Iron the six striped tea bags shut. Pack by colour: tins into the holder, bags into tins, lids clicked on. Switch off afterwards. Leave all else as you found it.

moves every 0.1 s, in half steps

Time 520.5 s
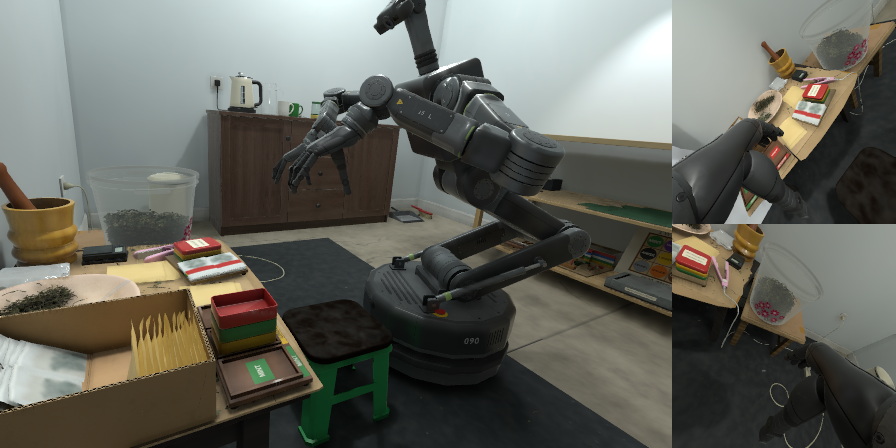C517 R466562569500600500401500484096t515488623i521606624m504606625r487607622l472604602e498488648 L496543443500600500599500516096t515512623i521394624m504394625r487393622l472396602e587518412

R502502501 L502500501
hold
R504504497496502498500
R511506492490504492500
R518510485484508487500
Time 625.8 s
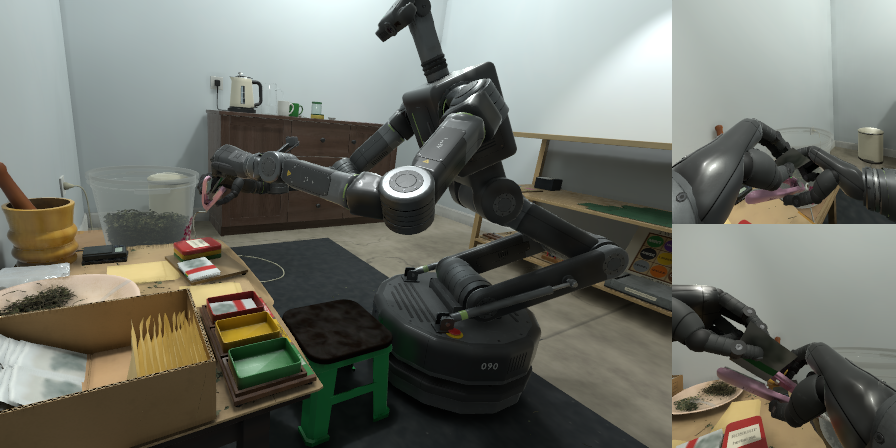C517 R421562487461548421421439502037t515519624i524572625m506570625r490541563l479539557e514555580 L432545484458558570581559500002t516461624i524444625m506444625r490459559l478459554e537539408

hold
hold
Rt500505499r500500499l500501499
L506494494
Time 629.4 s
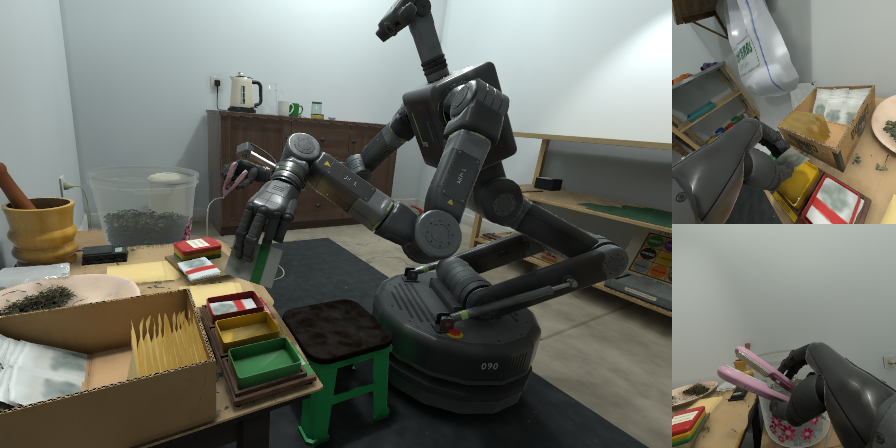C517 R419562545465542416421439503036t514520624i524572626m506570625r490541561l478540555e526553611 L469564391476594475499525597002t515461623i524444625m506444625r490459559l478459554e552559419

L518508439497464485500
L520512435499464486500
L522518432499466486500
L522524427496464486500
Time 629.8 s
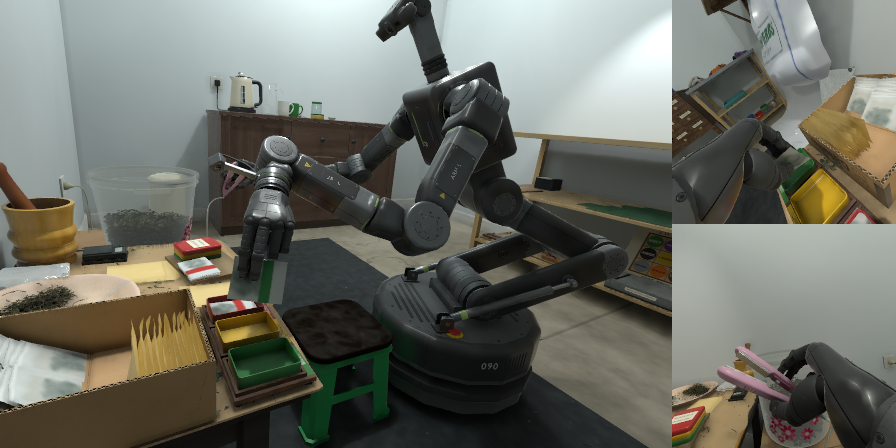C517 R419562545465542416421439503036t514520624i524572626m506570625r490541561l478540555e526553611 L474567377494595470477528593002t515461623i524444625m506444625r490459559l478459554e545555418

L523530426496464486500
L521536429498466487500
L519538437498470487500
L514546453499476490500
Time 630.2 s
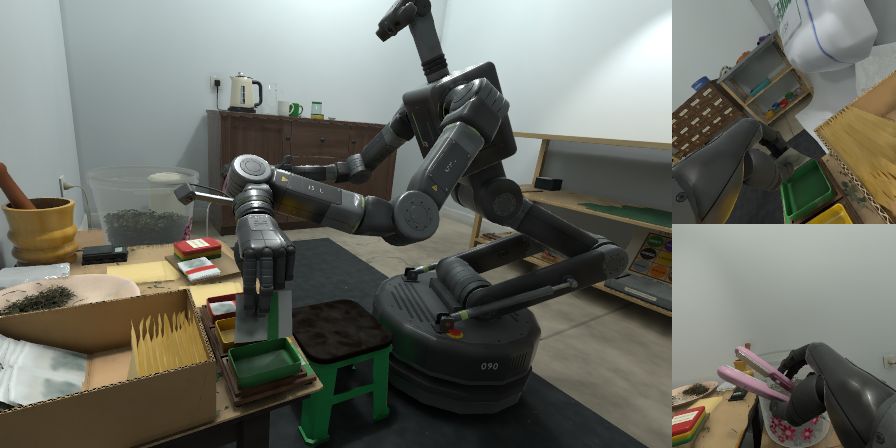C517 R419562545465542416421439503036t514520624i524572626m506570625r490541561l478540555e526553611 L479574362511595470458532585002t515461623i524444625m506444625r490459559l478459554e539550417

L509556475
L504556493
L501546498
L499532502501500503500
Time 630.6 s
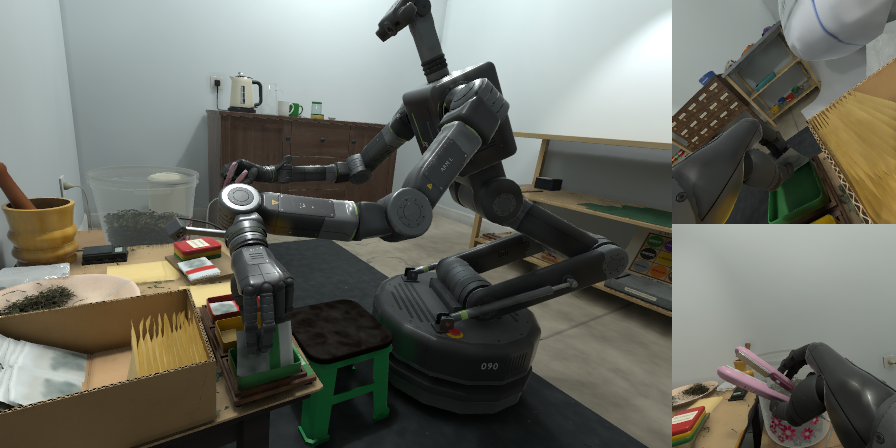C517 R419562545465542416421439503036t514520624i524572625m506570625r490541561l478540555e526553611 L480584358515594470454533582002t515461623i524444625m506444625r490459559l478459554e536549419

L498516508505500503500t500499500i499500500m499500500r500500502l500500502
L496502511507500504500t500504501i500497501m500497501r500501505l501502503
L496498511507500504500t500505501i500496501m500496501r500501504l500501503
L494500511507500504500t500507501i500495501m501495501
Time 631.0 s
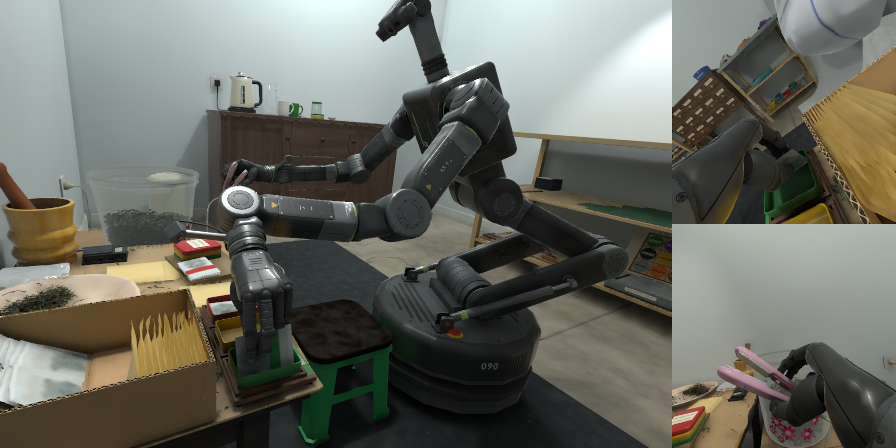C517 R419561545465542416421439503036t514520624i524572626m506570625r490541561l478540555e526552611 L479586360513596474453529583007t515463624i524441625m506442625r490460563l479461557e536550420

L493500512507500504500i500497500m500496500r500500502l500500502
L494498515t500504500i500497500m500496500r500500502
L494498515504500502500r500500502
L494498515t500503500i500497500m500497500l501500501
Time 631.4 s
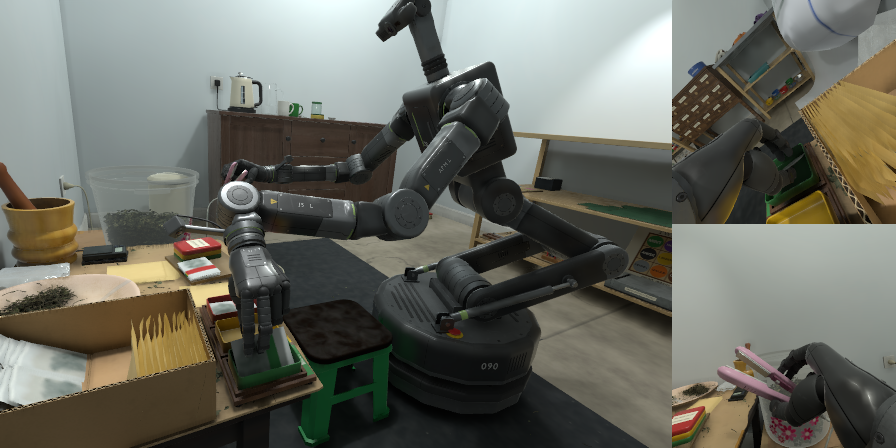C517 R419562545465542416421439503036t514520624i524572625m506570625r490541561l478540555e526553611 L477586363511597477452525584017t515469625i524437626m506437626r490460565l478461559e535550421

L492498514504500502500
L493492512
L499476506e500494491
L501468503
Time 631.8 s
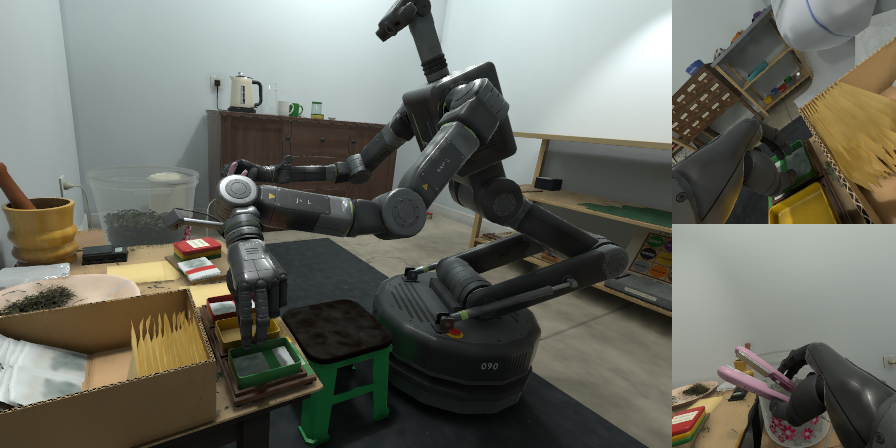C517 R419562545465542416421439503036t514520624i524572626m506570625r490541561l478540555e526553611 L476584366510597479452523585020t515471625i524435626m506435625r490460566l479461559e535549421

L503474499
L500484500
hold
hold
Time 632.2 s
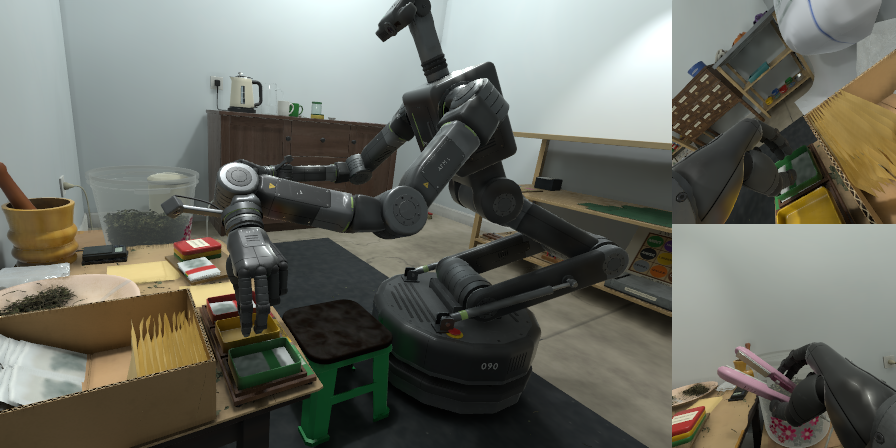C517 R419562545465542416421439503036t514520624i524572626m506570625r490541561l478540555e526553611 L476580366510597479452523585021t515471625i524435626m506435625r490460566l479461559e534549420

hold
hold
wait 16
L502470505502508501500
L499444513504516502500t500502500i500498500m500498500
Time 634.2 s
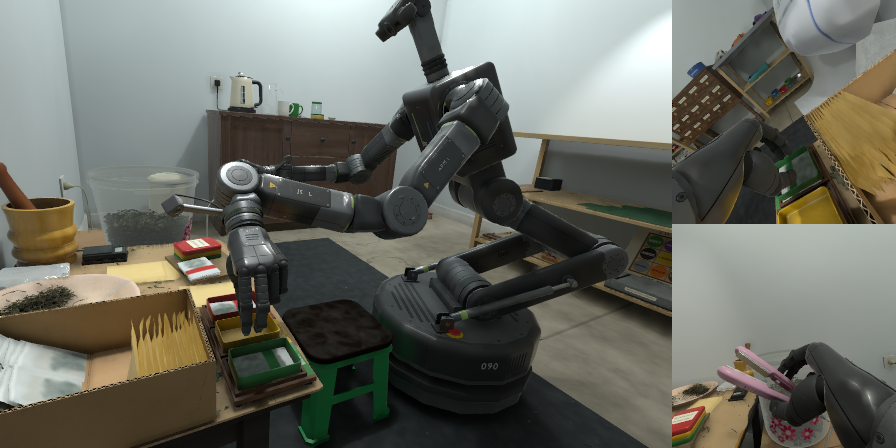C517 R419562545465542416421439503036t514520624i524572625m506570625r490541561l478540555e526553611 L476578366510597479454523586021t515471625i524435626m506435625r490460566l479461559e535549419

L498452517504524502500t500507500i500493500m500493500
L496480520505528503500t500513500i500487500m500488500
L497498521507532504500t500517500i500484500m500484500
L496502523507536504500t500518500i500482500m500482500
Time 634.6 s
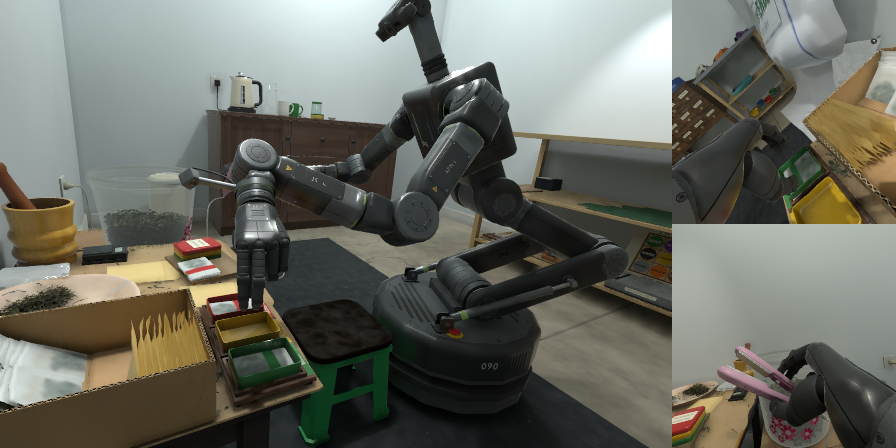C517 R419562545465542416421439503036t514520624i524572626m506570625r490541561l478540555e526553611 L474571370503598481472519594044t515482625i524423626m506424626r490460566l479461559e541551417

L495506525508536502500t500518500i500482500m500482500
L494508527508536502500t500518500i500482500m500482500
L494510527507534504500t500518499i500484499m500483500
L495510525507534504500t500512498i500489499m500487500e534510489
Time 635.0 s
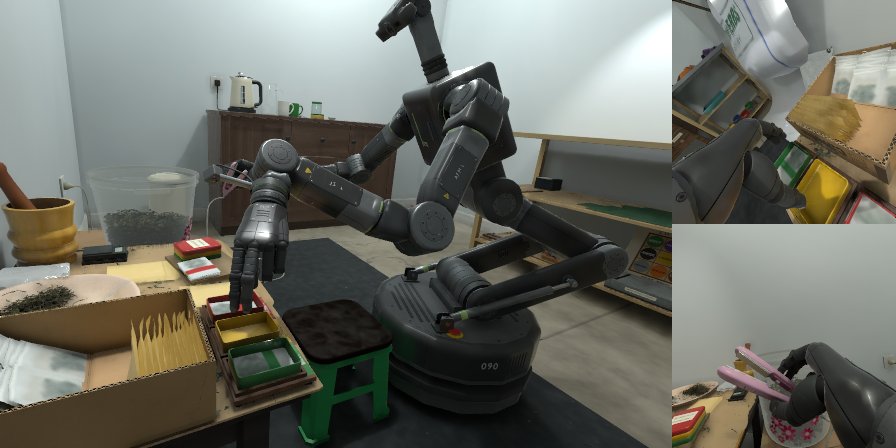C517 R419562545465542416421439503036t514520624i524572626m506570625r490541561l478540555e526553611 L473573376497599487498513599090t515505625i524400626m506401626r490460566l479461559e548555416

L495510525507536504500
L494510527507536504500
L494510527507536504500
L494510524507534504500
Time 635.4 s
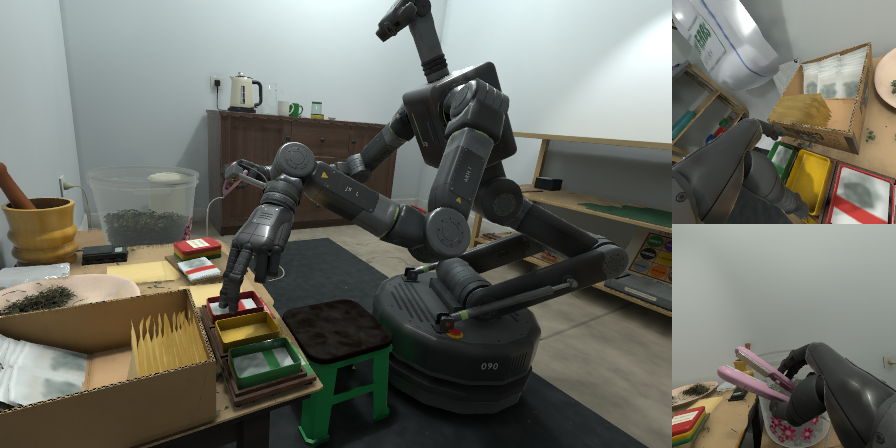C517 R419562545465542416421439503036t514520624i524572625m506570625r490541561l478540555e526553611 L471575382492599493524509597096t515512623i524396625m506393626r490460566l479461559e555557414

L494510524507534504500
L494510527510536503500
L495510525510536503500
L494508524507536504500
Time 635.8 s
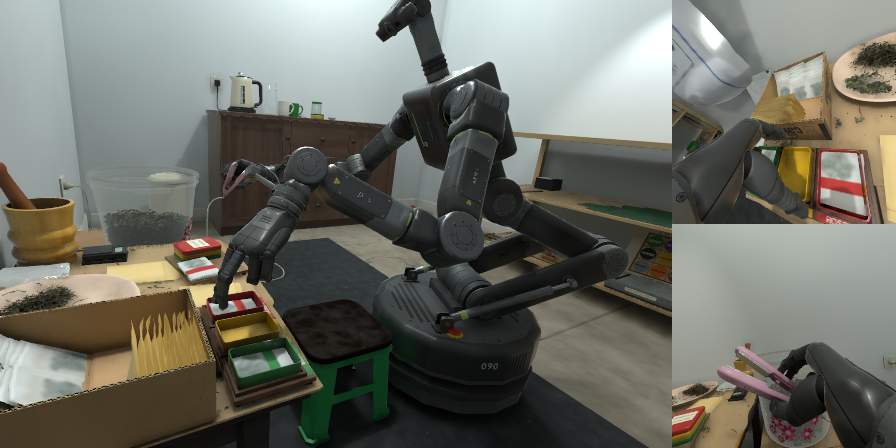C517 R419562545465542416421439503036t514520624i524572625m506570625r490541561l478540555e526553611 L469577387489599502548504588096t515512623i524396625m506393626r490460566l479461559e561558413

L494510524507536504500
L493510526507534504500
L495510525507534504500
L495508525507534504500
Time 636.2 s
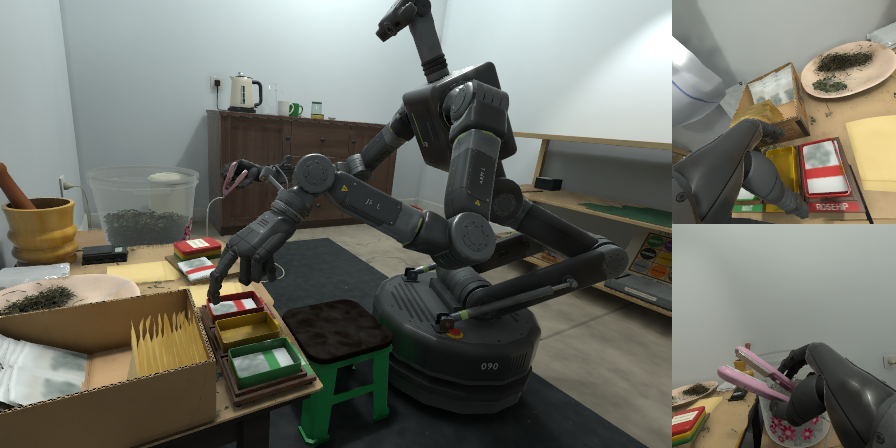C517 R419562545465542416421439503036t514520624i524572626m506570625r490541561l478540555e526553611 L468579393488599509569501573096t515512623i524396625m506393626r490460566l479461559e565558411

L493510526507536504500
L491510525507534504500
L495508518507526504500
L499506511505518503500
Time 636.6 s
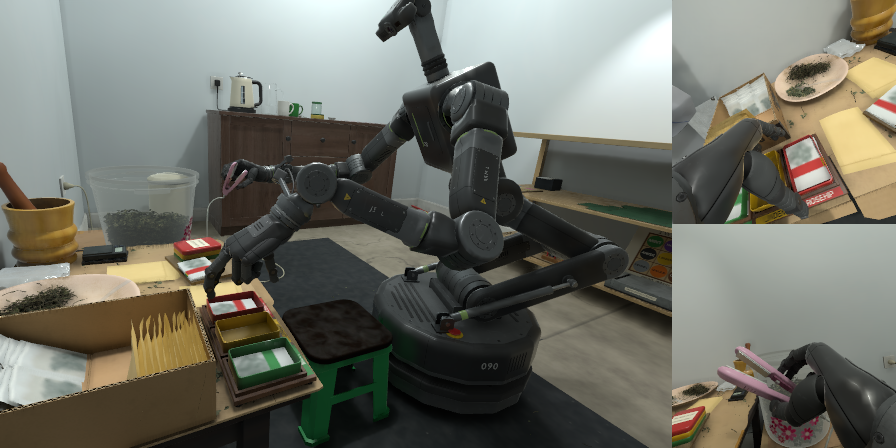C517 R419562545465542416421439503036t514520624i524572626m506570625r490541561l478540555e526553611 L466580398489598517584500554096t515512623i524396625m506393626r490460566l479461559e567556409

L501502507
hold
hold
hold
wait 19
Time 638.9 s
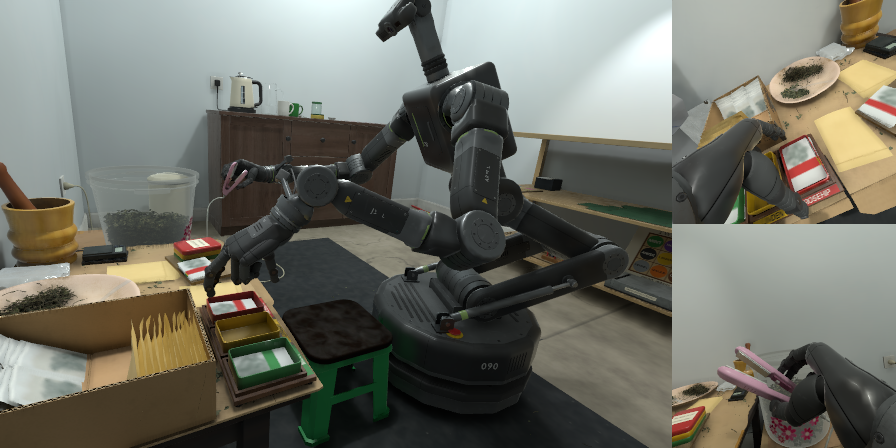C517 R419562545465542416421439503036t514520624i524572626m506570625r490541561l478540555e526553611 L466581399489598518586500551096t515512623i524396625m506393626r490460566l479461559e568556408

L489522499
L479542497499500497500
L482546499
L491534500
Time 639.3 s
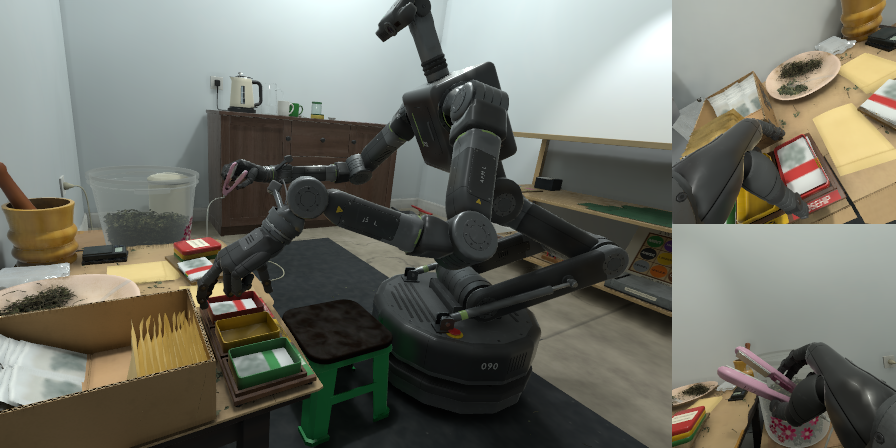C517 R419562545465542416421439503036t514520624i524572626m506570625r490541561l478540555e526553611 L463587398491598518586499551096t515512623i524396625m506393626r490460566l479461559e565557410

L497530501
L500528500
L500518500
hold
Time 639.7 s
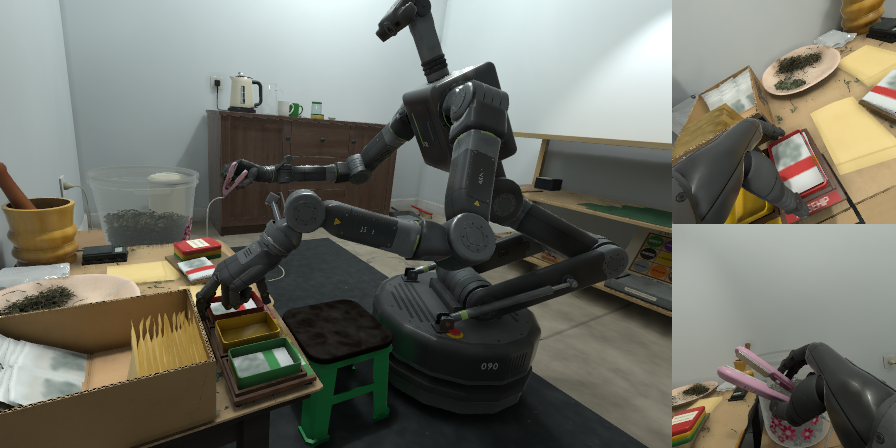C517 R419562545465542416421439503036t514520624i524572626m506570625r490541561l478540555e526553611 L462593398490598518586499551096t515512623i524396625m506393626r490460566l479461559e565558412

hold
Lt500493501i500503500m500503499
Lt500491501i500508500m500509499
Li500509500m500512500
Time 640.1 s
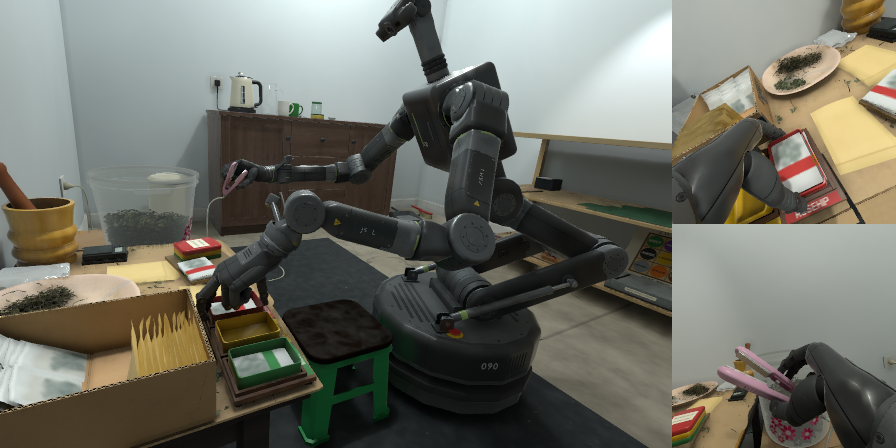C517 R419562545465542416421439503036t514520624i524572626m506570625r490541561l478540555e526553611 L462593398490598518586499551092t515507624i524401626m506399625r490460566l479461559e565558412

Lt500495502i500499500m500500501
Lt501486503i500501501m500500501r500500498l500500498
Lt501477503i499506502m500504501r500500497
Lt501477502i499512502m500508500l501500497
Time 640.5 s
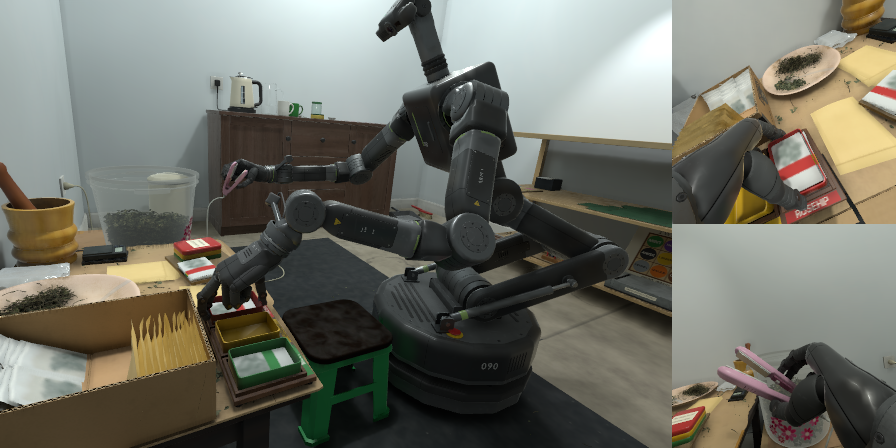C517 R419561545465542416421439503036t514520624i524572626m506570625r490541561l478540555e526553611 L462592398490598518586499551090t515504625i524398626m506400626r490460564l479461557e565558412

Li499512503m500508500r500500497
Lt501478502r500500497l501499498
Ll500500498
Lr500500497l500500498
hold
Lr500499497l500499498
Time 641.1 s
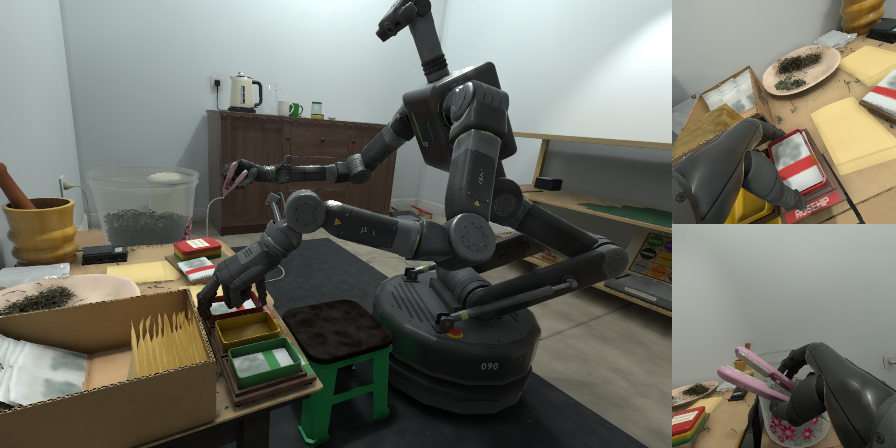C517 R419562545465542416421439503036t514520624i524572626m506570625r490541561l478540555e526553611 L462592398490598518586499551090t515505625i524399626m506401626r491460559l479460554e565558412

hold
hold
Lr499499498l500499499
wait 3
Lr500498499l500499499
hold
hold
L502478501
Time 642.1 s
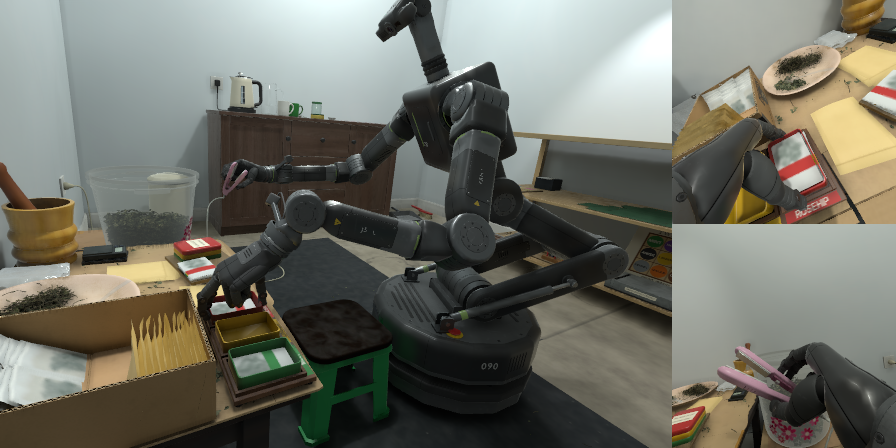C517 R419562545465542416421439503036t514520624i524572625m506570625r490541561l478540555e526553611 L462592398490598518586499551090t515505625i524399626m506401626r490457556l478458551e565558412

L500458504
L493450517492508502500
L486458533482516504500
L481462547477522505500
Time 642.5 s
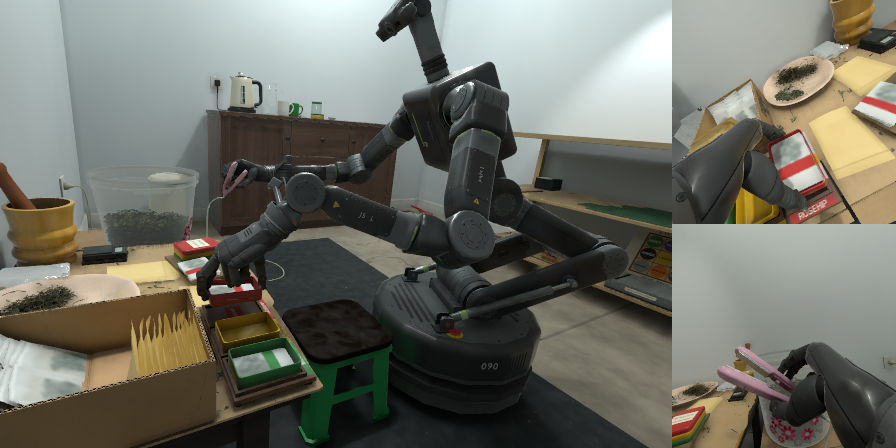C517 R419561545465542416421439503036t514520624i524572626m506570625r490541561l478540555e526553611 L461585401490598514588502548089t515504625i524399626m506401626r490457556l478458551e564557410

L479468555475526504500
L481476556473526503500
L481482551472526505500
L484488546474526506500
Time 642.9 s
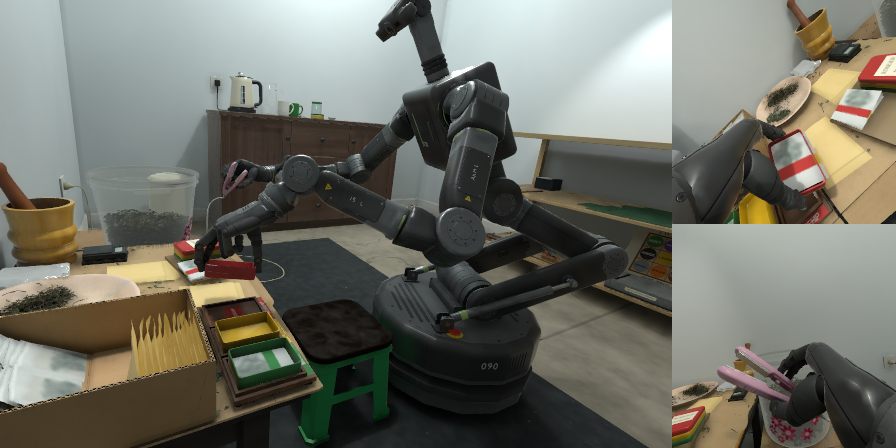C517 R419562545465542416421439503036t514520624i524572626m506570625r490541561l478540555e526553611 L456578412488599494595513527089t515504625i524399626m506401626r490457556l478458551e560556411

L485490544474528506500
L485494544472528505500e488492498
L486496542472526505500e488494498
L485496540474526506500
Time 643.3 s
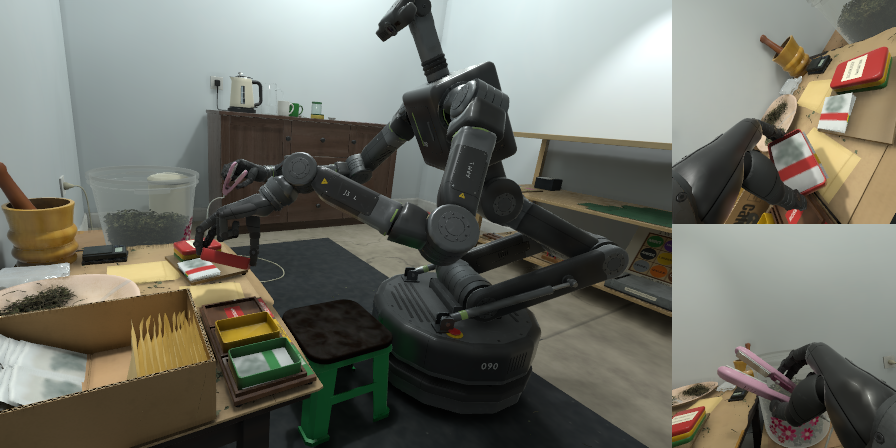C517 R419561545465542416421439503036t514520624i524572626m506570625r490541561l478540555e526553611 L452576421481596477598520504089t515504625i524399626m506401626r490457556l478458551e557555411

L486496542474526506500
L486494542472526505500
L486496542472526505500
L487498541474526506500
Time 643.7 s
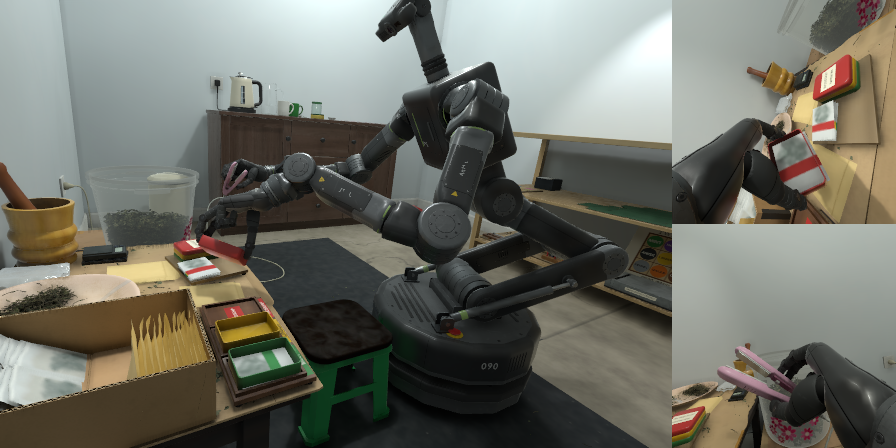C517 R419561545465542416421439503036t514520624i524572626m506570625r490541561l478540555e526553611 L448575429472588462596521480089t515504625i524399626m506401626r490457556l478458551e554555412

L487498541474526506500
L487496541472526505500
L487498541472526505500
L488502539472528505500
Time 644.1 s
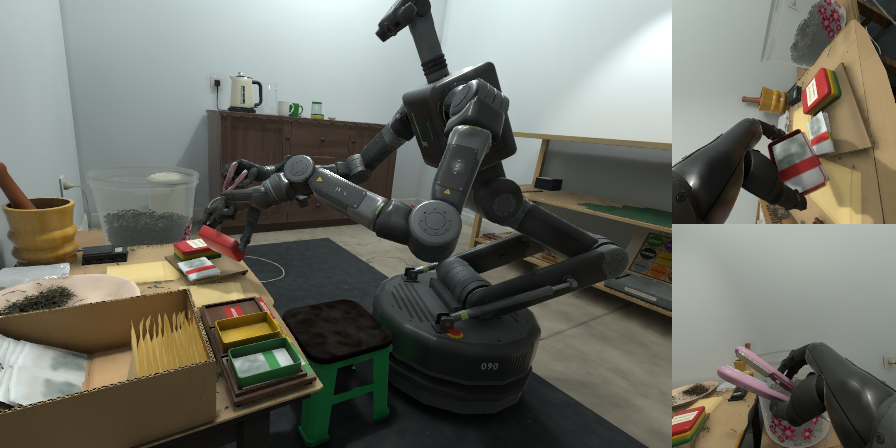C517 R419562545465542416421439503036t514520624i524572626m506570625r490541561l478540555e526553611 L444574437461578452589518459089t515504625i524399626m506401626r490457556l478458551e551554413

L489508537472528505500
L490514531475526504500
L492520527475526504500
L494526524474526506500
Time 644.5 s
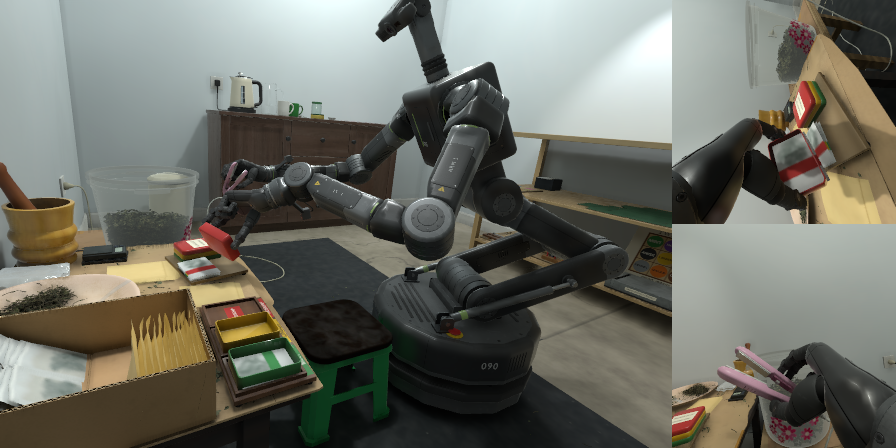C517 R419562545465542416421439503036t514520624i524572626m506570625r490541561l478540555e526553611 L441576444449567446578510439089t515504625i524399626m506401626r490457556l478458551e549553413

L495530522474526506500
L497524519479520505500t500478501i499512502
L499516511487514502500
L499508506493508501500
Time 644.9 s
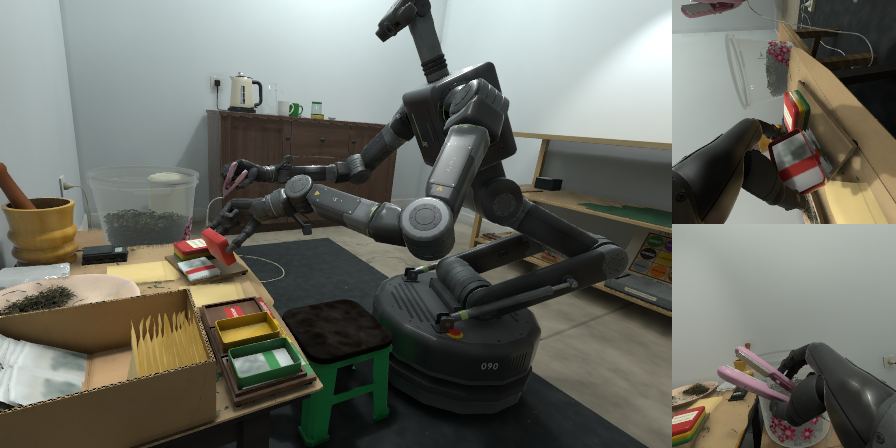C517 R419562545465542416421439503036t514520624i524572626m506570625r490541561l478540555e526553611 L440580448439557445568502427089t515503625i523399626m507400626r490457556l478458551e549553413

hold
hold
hold
hold
hold
L501500498
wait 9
Lt501480502i500513503
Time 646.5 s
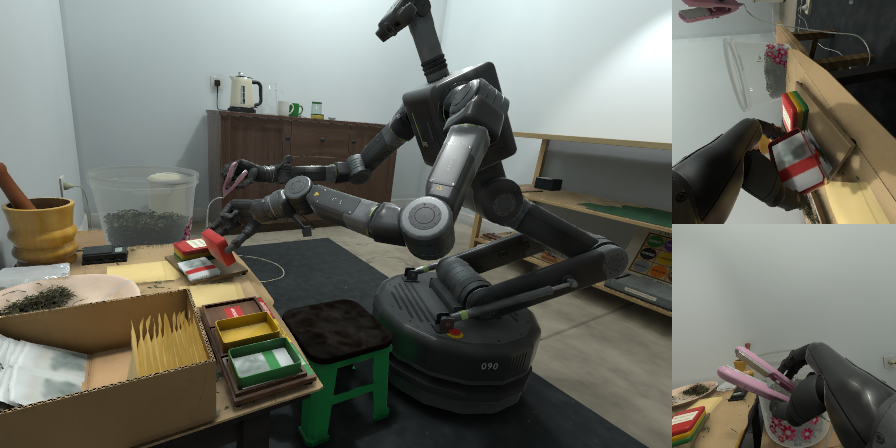C517 R419562545465542416421439503036t514520624i524572626m506570625r490541561l478540555e526553611 L439580448438556445567501426089t515503625i523399626m507400626r490457556l478458551e549553412

hold
hold
hold
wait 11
Lt502480502i498514503
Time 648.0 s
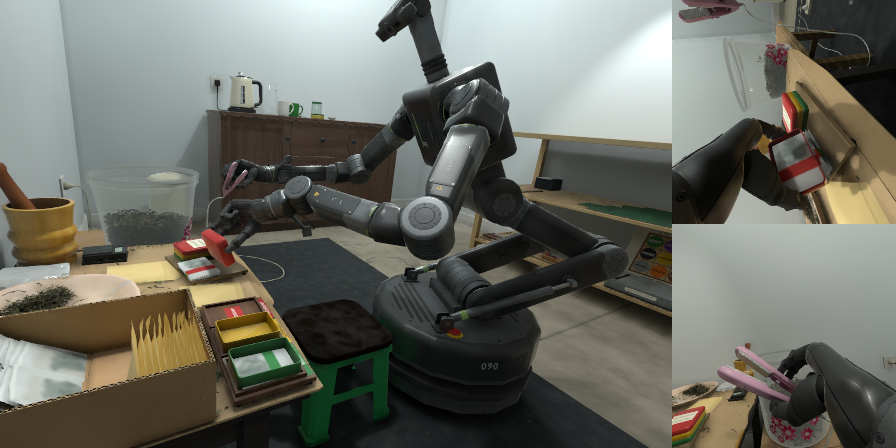C517 R419562545465542416421439503036t514520624i524572626m506570625r490541561l478540555e526553611 L439580448438556445567501426089t515504625i524399626m507400626r490457556l478458551e549553413

hold
hold
hold
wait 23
Lt500478502i500513502
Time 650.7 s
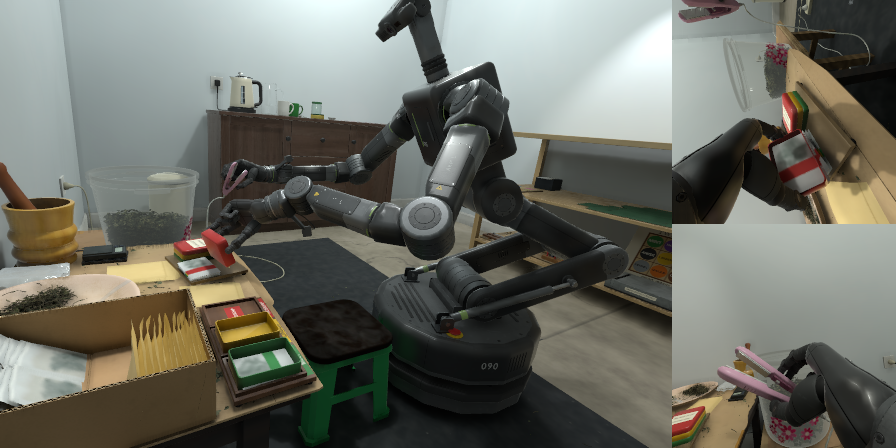C517 R419562545465542416421439503036t514520624i524572626m506570625r490541561l478540555e526553611 L439580448438556445567501426089t515505625i523400626m506401626r490457556l478458551e549553413

hold
hold
hold
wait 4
Lt503477502i498512502m499505500
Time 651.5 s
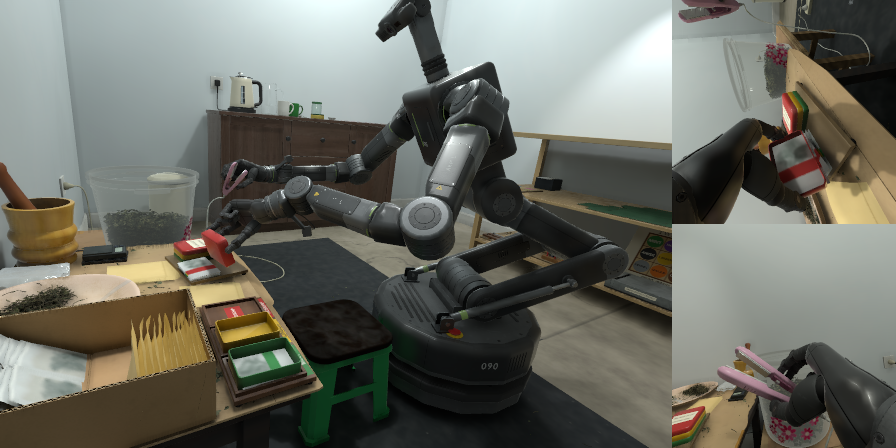C517 R419562545465542416421439503036t514520624i524572626m506570625r490541561l478540555e526553611 L439580448438556445567501426089t514505624i524401626m507402626r490457556l478458551e549553413

hold
hold
hold
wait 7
Lt500477502m501505500
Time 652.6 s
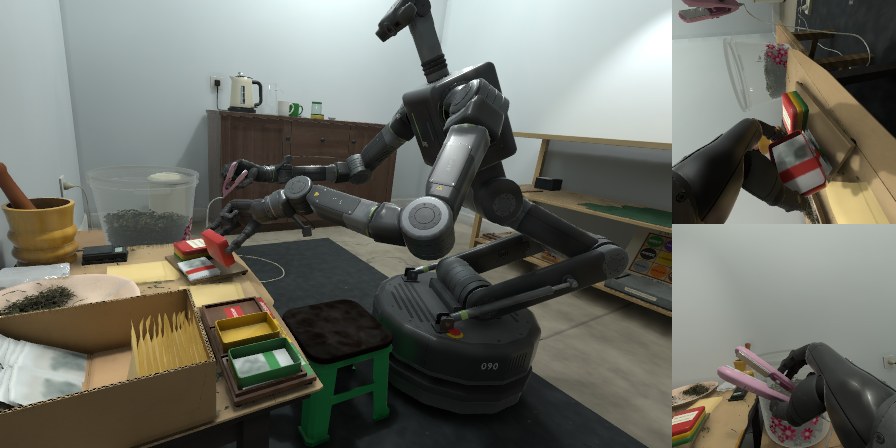C517 R419562545465542416421439503036t514520624i524572626m506570625r490541561l478540555e526553611 L439580448438556445567501426089t515506624i523401626m506402626r490457556l478458551e549553413

hold
hold
hold
hold
hold
hold
hold
hold
hold
hold
Lt502477502m500505500
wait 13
Lt503477502
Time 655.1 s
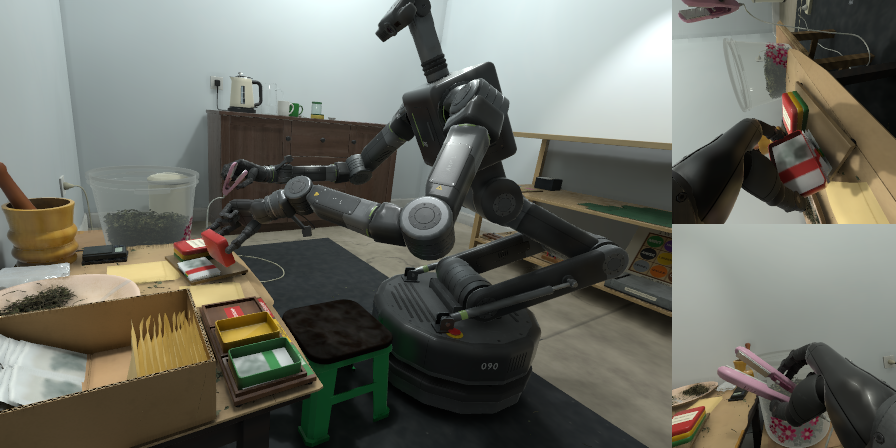C517 R419562545465542416421439503036t514520624i524572625m506570625r490541561l478540555e526553611 L439580448438556445567501426089t514506624i523401626m506402626r490457556l478458551e549553413

hold
hold
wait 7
Lt500477502
hold
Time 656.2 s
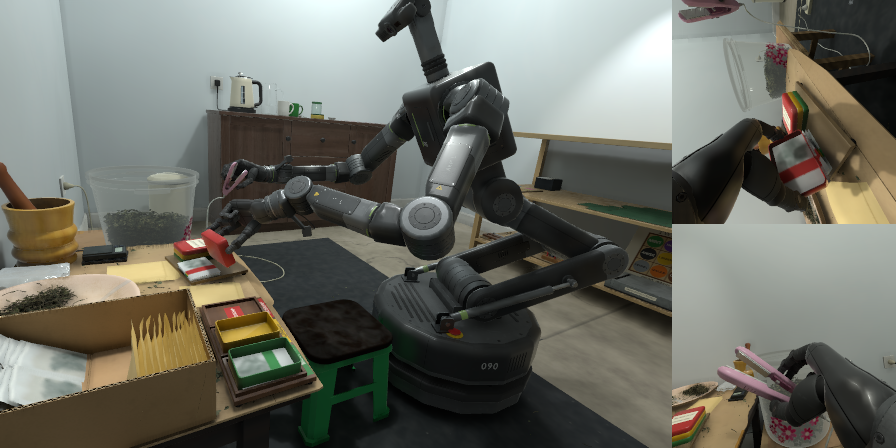C517 R419562545465542416421439503036t514520624i524572626m506570625r490541561l478540555e526553611 L439580448438556445567501426089t516506624i523401626m506402626r490457556l478458551e549553413

hold
hold
hold
L499508502494498506500
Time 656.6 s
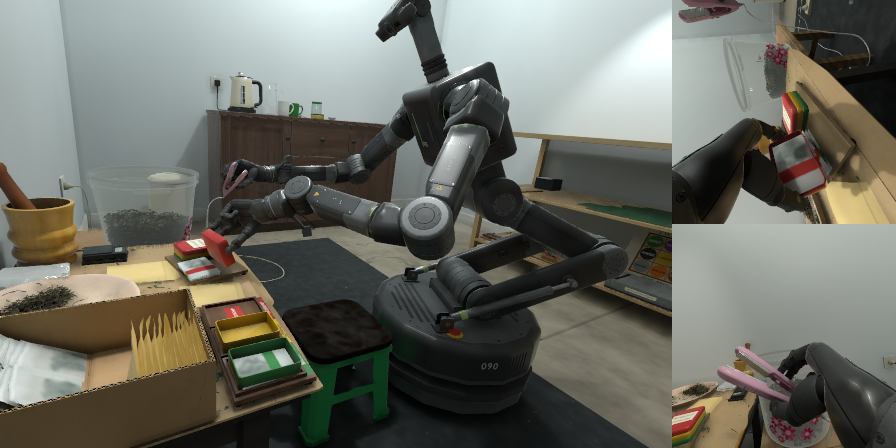C517 R419562545465542416421439503036t514520624i524572625m506570625r490541561l478540555e526553611 L439580448438555444567501426089t515506624i523401626m506402626r490457556l478458551e549553413

L499516506491498513500
L501522507490500515500
L501518507488500514500
L502516505488500514500
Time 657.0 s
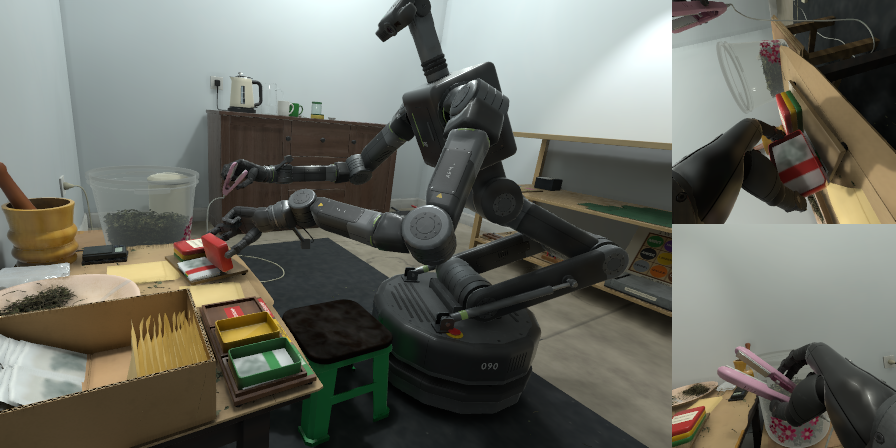C517 R419562545465542416421439503036t514520624i524572626m506570625r490541561l478540555e526553611 L439584449434546440568501426089t515506624i523401626m506402626r490457556l478458551e552558417

L503512506491500513500
L505510503491500511500
L505510503490500510500
L504508502490500510500
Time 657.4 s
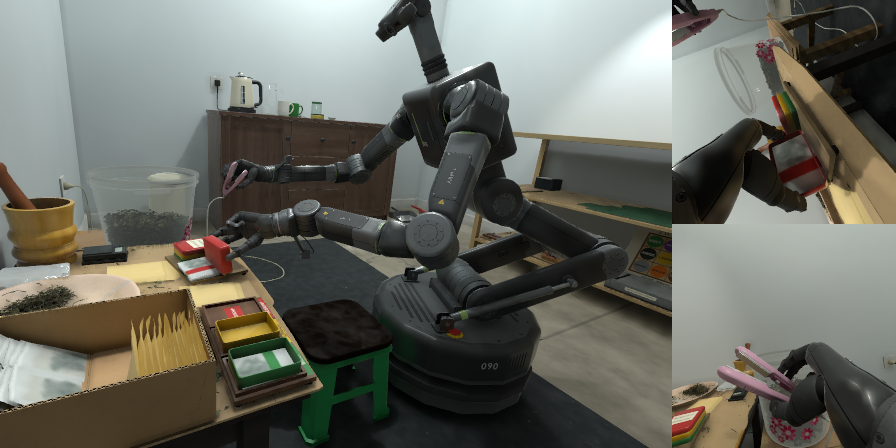C517 R419562545465542416421439503036t514520624i524572626m506570625r490541561l478540555e526553611 L439586450430534437567501426089t515506624i523401626m506402626r490457556l478458551e555562421

L504506505491500511500
L505504503492500510500
L505504503492500510500
L505504503492500510500
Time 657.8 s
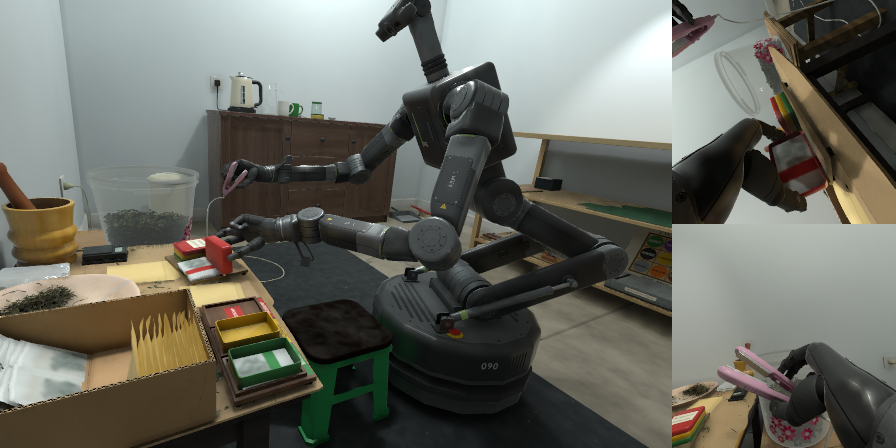C517 R419562545465542416421439503036t514520624i524572625m506570625r490541561l478540555e526553611 L440586450428525435567502426089t515506624i523401626m506402626r490457556l478458551e558564424

L504506505492500510500
L504504502491500511500
L504504502491500509500
L505502503491500509500e503504506
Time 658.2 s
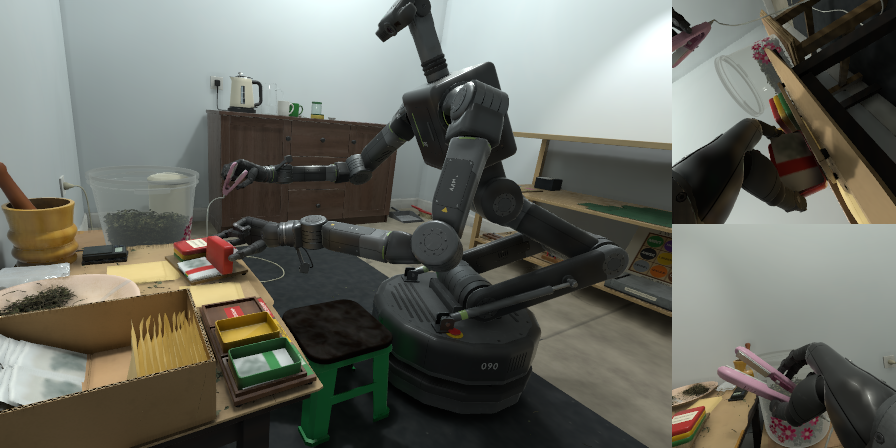C517 R419562545465542416421439503036t514520624i524572625m506570625r490541561l478540555e526553611 L440586451427517434567502426089t515506624i523401626m506402626r490457556l478458551e560567428

L505504503492500510500t501474501i500509501m500507500
L505504503492500510500
L505502503492500510500
L504502505492500510500
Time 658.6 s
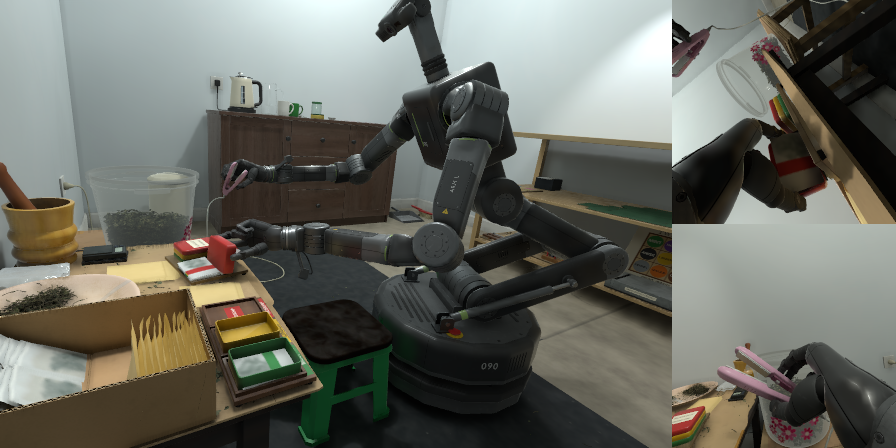C517 R419562545465542416421439503036t514520624i524572625m506570625r490541561l478540555e526553611 L441586452426507433567502426089t514505624i524400626m507402626r490457556l478458551e561568430

L505504503492500510500i499510501m500508500
L505504503492500510500
L504504502492500510500
L504504502493500508500
